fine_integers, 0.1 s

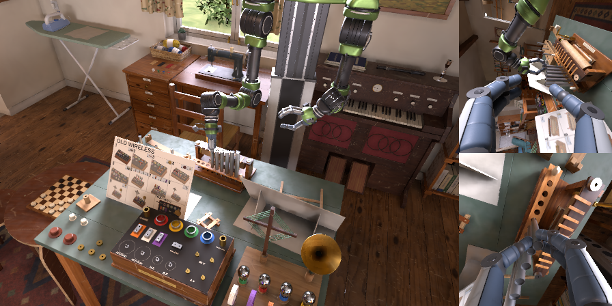R 401 -356 209, -8 0 -100, -98 -19 7, 6, tips 0 -12 145, 12 9 146, -12 13 147. L 316 -42 357, 12 -96 -27, -9 26 -96, 44, tips 0 31 145, 12 -31 147, -12 -30 147. Base. Camera 1523 -110 1133, -76 -11 -64, -17 99 3
40143,-35562,20852,23917,-19647,-942,621,0,-1243,14509,1152,907,14617,-1152,1268,14654,31627,-4173,35683,-2197,24585,-18758,4425,0,3103,14530,1151,-3057,14684,-1152,-3008,14677,0,0,0

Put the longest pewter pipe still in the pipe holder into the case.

40205,-35578,20846,24010,-19541,-920,0,0,-623,14294,1151,658,14509,-1152,560,14369,31632,-4191,35679,-2198,24591,-18749,4415,0,3061,14530,1152,-3008,14613,-1152,-3030,14699,-1,5,0
